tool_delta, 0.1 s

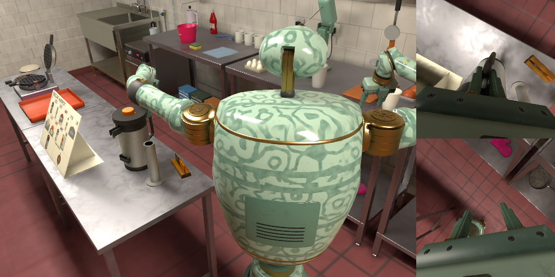R 597 610 1199, -2 94 33, 100 1 3, 59. L -334 703 1408, -16 98 14, 75 21 -63, 16. Base. Camera 925, -3 52 85, 100 6 0

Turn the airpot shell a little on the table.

R500500500 L500494500501498493494 B500500500
